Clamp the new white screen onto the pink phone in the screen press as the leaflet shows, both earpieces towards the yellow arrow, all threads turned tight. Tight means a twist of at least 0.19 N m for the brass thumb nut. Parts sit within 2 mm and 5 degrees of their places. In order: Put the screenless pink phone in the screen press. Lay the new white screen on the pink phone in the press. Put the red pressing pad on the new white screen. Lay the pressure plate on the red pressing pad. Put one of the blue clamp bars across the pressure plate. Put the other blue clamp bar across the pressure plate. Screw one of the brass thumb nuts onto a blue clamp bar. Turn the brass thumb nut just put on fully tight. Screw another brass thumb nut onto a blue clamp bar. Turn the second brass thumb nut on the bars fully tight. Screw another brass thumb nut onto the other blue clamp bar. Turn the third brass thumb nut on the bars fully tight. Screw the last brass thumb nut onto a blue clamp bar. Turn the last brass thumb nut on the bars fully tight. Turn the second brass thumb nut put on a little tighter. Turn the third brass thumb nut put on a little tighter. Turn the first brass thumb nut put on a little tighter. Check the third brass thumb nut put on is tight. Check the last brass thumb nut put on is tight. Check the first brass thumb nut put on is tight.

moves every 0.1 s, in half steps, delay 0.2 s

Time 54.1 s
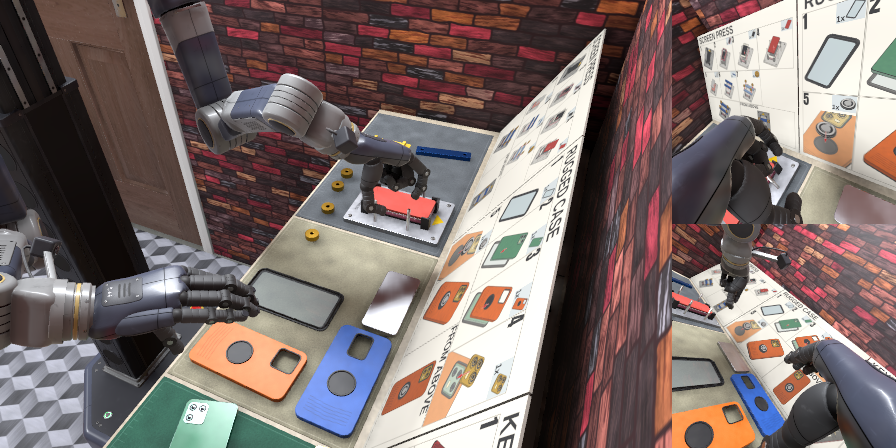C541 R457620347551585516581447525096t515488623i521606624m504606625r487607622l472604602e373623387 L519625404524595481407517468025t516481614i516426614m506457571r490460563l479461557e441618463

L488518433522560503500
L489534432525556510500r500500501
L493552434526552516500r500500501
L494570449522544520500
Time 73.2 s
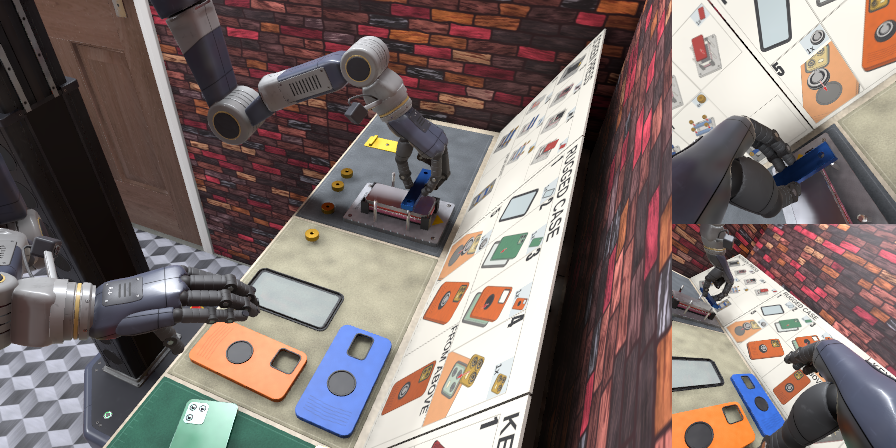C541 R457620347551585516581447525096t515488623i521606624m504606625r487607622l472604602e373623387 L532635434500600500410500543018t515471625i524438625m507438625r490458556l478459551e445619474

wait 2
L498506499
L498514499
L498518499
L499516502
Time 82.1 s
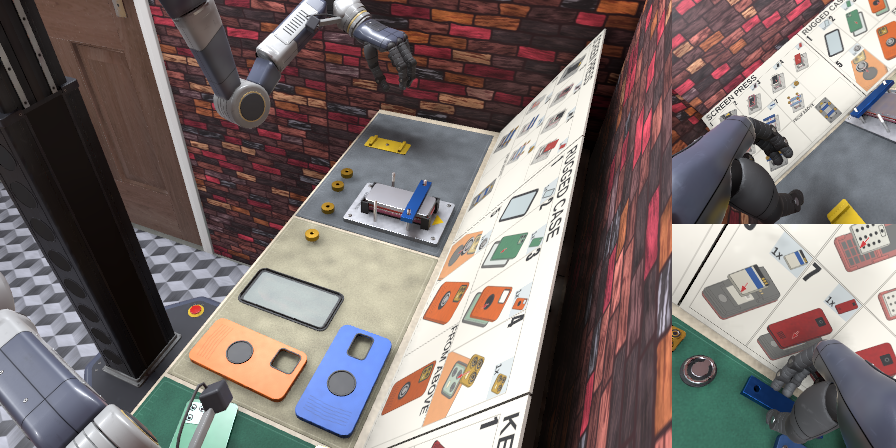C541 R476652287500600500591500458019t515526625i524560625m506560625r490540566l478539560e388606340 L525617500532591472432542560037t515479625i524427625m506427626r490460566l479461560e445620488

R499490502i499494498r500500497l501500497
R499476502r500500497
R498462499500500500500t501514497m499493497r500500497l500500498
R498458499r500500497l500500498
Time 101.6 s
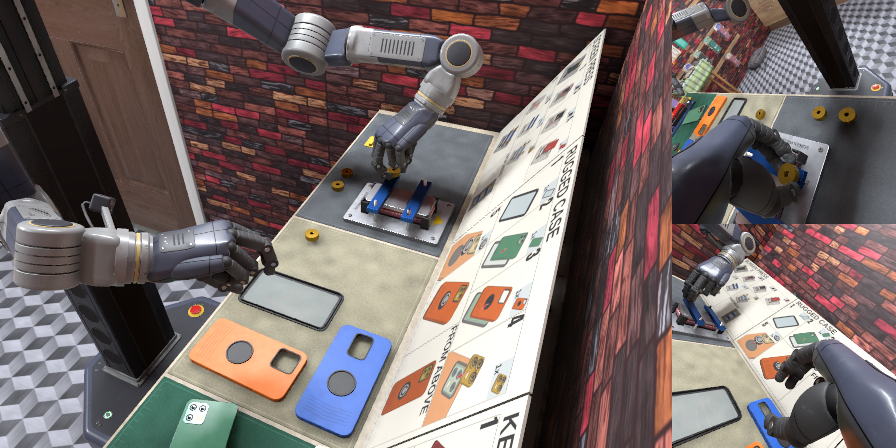C541 R466620366550585515581447525038t515520625i524573625m506573625r490540566l479539559e373622400 L522638452500600500592500540018t514470624i524438625m505438626r490457556l478458551e481593493

L498498503501456498500t500494498i499503499m500504498e483516532
L497498500501410498500t501500500i500501500m500501500
L497498500500394500500t500502500i500498500m500499500
L499498502500392500500t501503500i500497500m500498500
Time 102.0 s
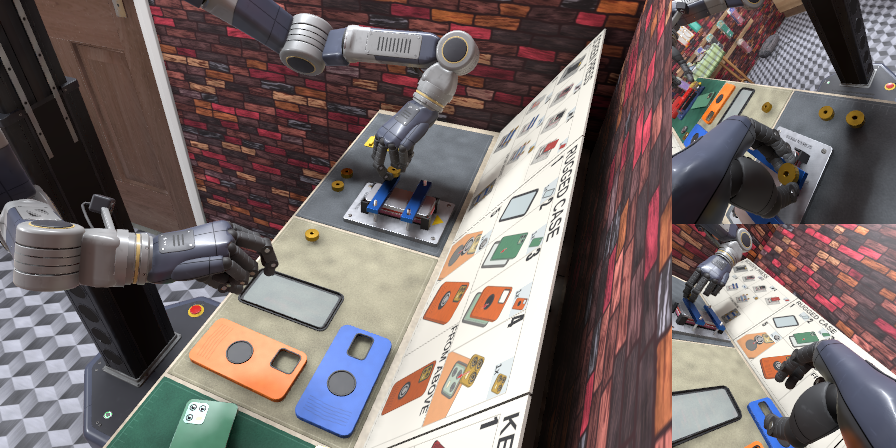C541 R466620366550585516581447525038t515520625i524573625m506573625r490540566l479539559e373623400 L522638452500600501575499566019t513471624i524438625m505437626r490457556l478458551e477597499

L499498502500392500500t501503500i500496500m500497500e414564518
L500498500498392499500t501506500i500493500m500493499r500501502l500501501
R497500500 L498498499498394499500i500493500m500493499r500503503l501502505
L498498499500394500500i499496500m501495499r500502506l500501503
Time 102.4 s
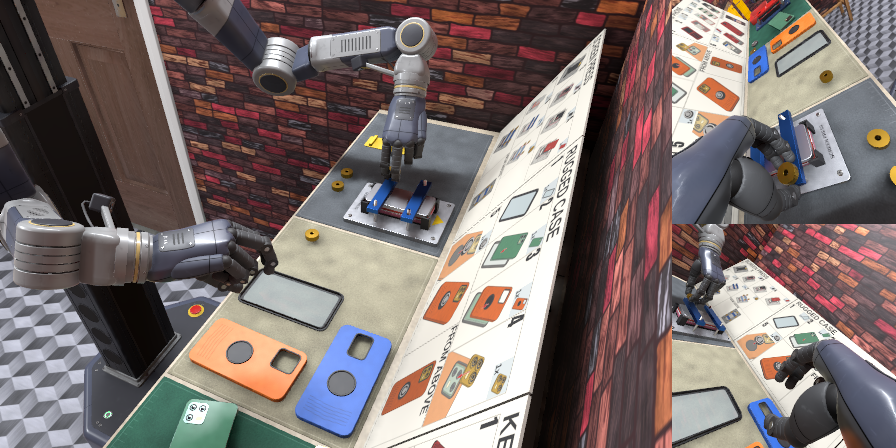C541 R466620366550585515581447525038t515520625i524573625m506573625r490540566l479539559e373623399 L522638452500600500503500600027t514475624i524433625m505433626r490458556l478458551e459611502

L498498499500394500500m501499500r500501504l501502506
L498498499501396498500r500500503
L497498500501396498500r500500502
L497498500500396500500r500500502l500500502
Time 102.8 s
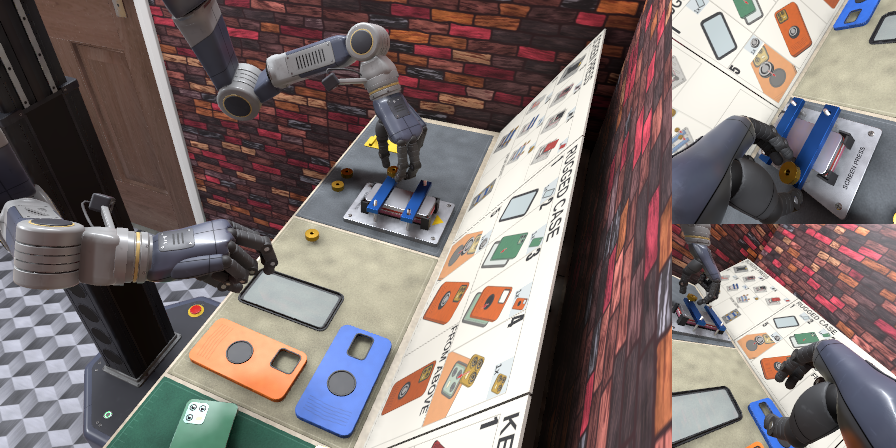C541 R466620367550585515581447525038t515520625i524573625m506573625r490540566l479539559e373623400 L522638452499600500438500578035t514478624i524429625m506428625r490460561l478460556e445619497

L498500499500394500500r500500502l500500502
L498500499503394500500r500500502
L498500499502396501500r500500502
L500500500502396501500r500500502
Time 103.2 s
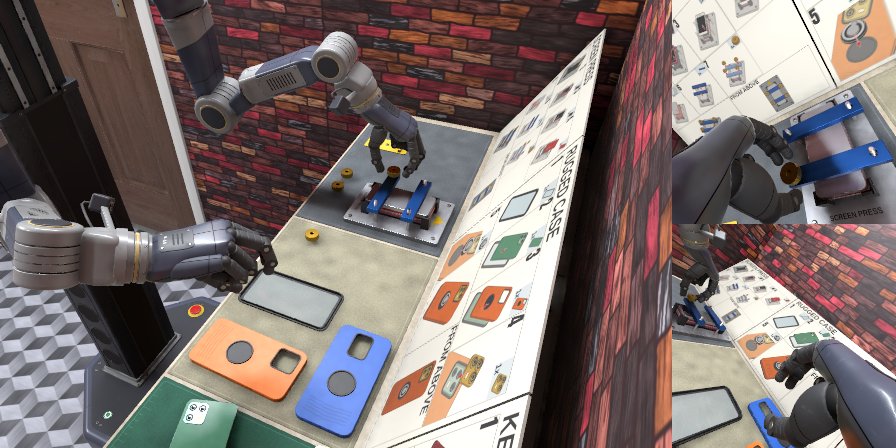C541 R466620366550585515581447525038t515520625i524573625m506573625r490540566l479539559e373623400 L522638452500600499400500500035t514478624i523429625m506428625r490460564l478461559e436622489

L500500500503394500500
L498498499503400500500
L497496498502438501500
L496498499502478501500
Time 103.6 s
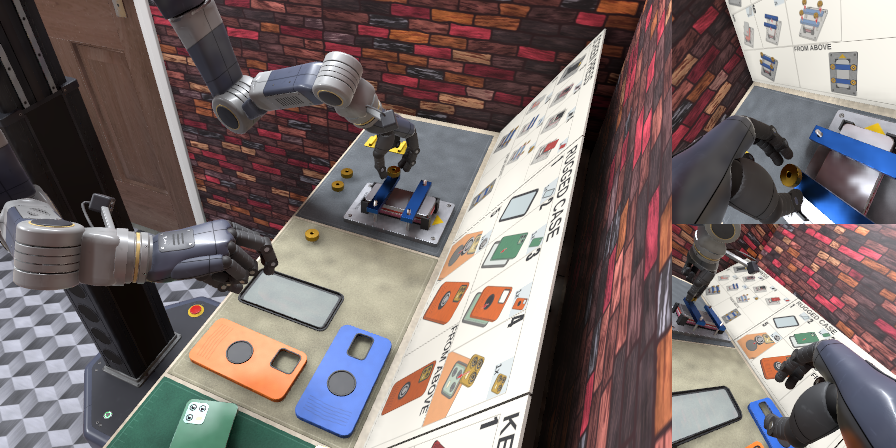C541 R466620366550585515581447525038t515520625i524573625m506573625r490540566l479539559e373623400 L522638452501600499428500430035t514478624i523429625m506428625r490460566l478461560e449618483

hold
L497498500
hold
hold
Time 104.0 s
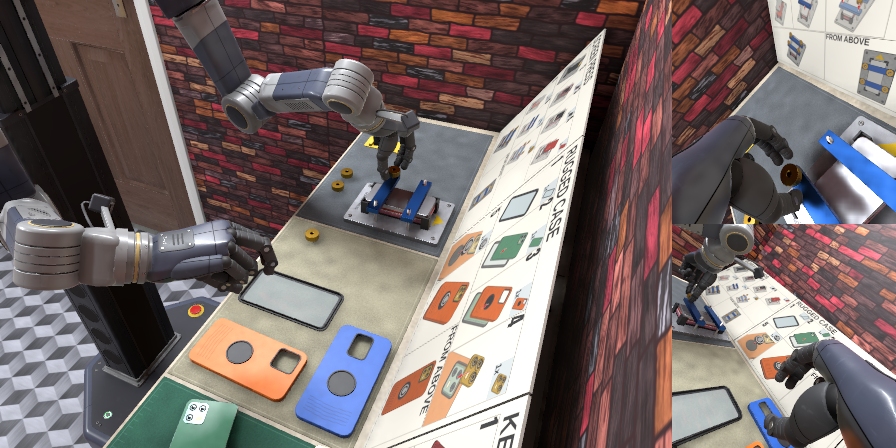C541 R466620366550585515581447525038t515520625i524573625m506573625r490540566l479539559e373623400 L522638452501600500436500424035t514478624i523429625m506428625r490460566l478461560e451617482

L498500499
L498500499
hold
hold
Lt501492500i500507500m500509500
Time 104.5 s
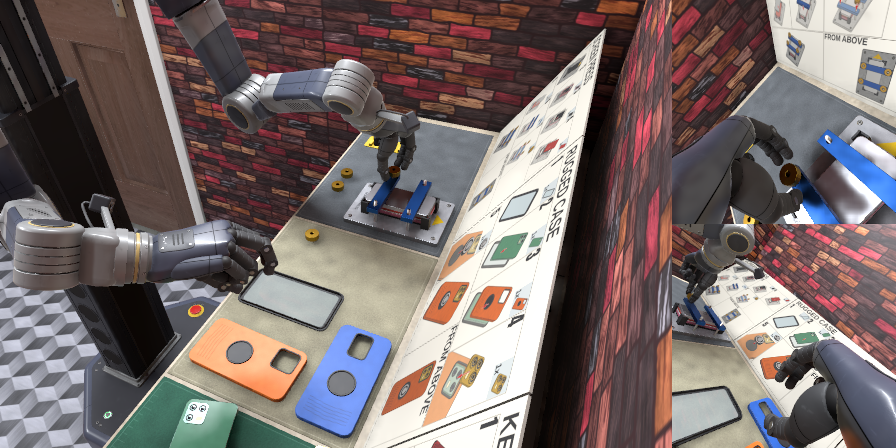C541 R466620366550585515581447525038t515520625i524573625m506573625r490540566l479539559e373623400 L522638452500600500435500424035t514478624i523429625m506428625r490460566l478461560e452617482

Lt501496499i500501500m500502499
Lt501485497i499506499m500507498r500500498l501500498
Lt500496500i500504500m500505500r499500500l501500500
Lt500503501i500503501m500504501r500500501
Li501500501m500503501r500500501l500500501
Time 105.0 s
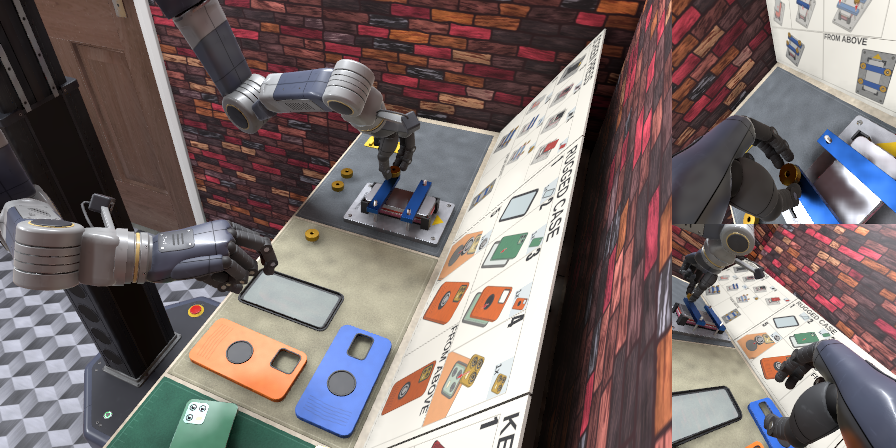C541 R466620366550585515581447525038t515520625i524573625m506573625r490540566l479539559e373623400 L522638452500600500435500424021t515471624i523434625m506435624r490460565l479461559e452617481

Lt501491498i500502499m500503498r500500499l500500499
Lt502477493i499509497m499509496r500500497l500500497
Lt503468488i498514495m499512494r500500497
Lt503471489i498512496r500500497l501500497
